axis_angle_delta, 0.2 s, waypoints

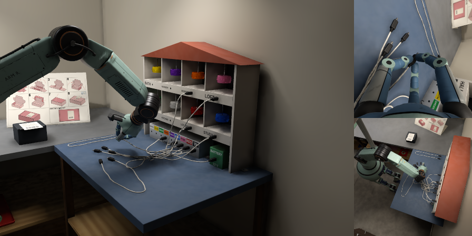R 531 155 62, -11 76 -64, 81 44 39, 10, tips 0 -9 146, 13 8 147, -10 11 146. Base. Camera -17 -975 454, 58 78 -24, 80 -59 1

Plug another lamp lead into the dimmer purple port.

position: 1.5 -0.9 1.8; rotation: 0.03 0.00 -1.00 15.0; gripper: 0.0; thumb: 0.0 1.2 -0.6; index: 0.0 0.0 0.0; middle: 1.1 -1.6 -0.9
base: 0.0 0.0 0.0
